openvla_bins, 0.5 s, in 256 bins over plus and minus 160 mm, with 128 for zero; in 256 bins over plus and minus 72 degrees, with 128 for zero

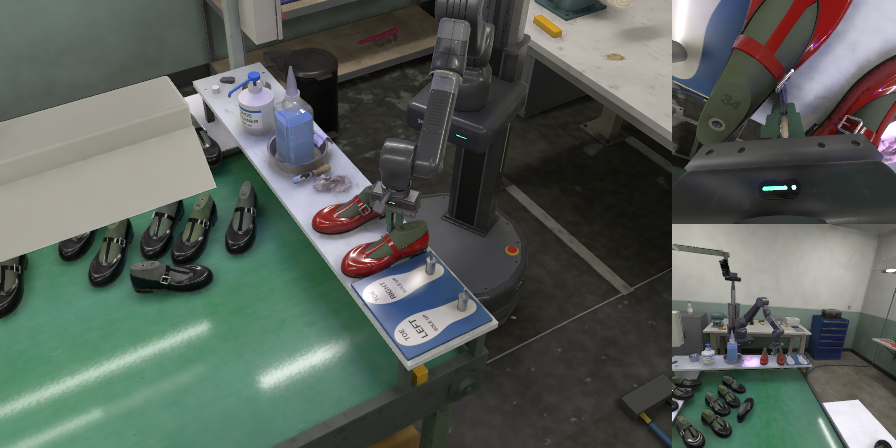R 141 10 1748, 2 70 72, -92 -27 29, 9. Base. Camera 1243, -1 -72 -69

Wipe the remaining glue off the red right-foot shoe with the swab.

75 140 118 128 128 128 0 128 128 128
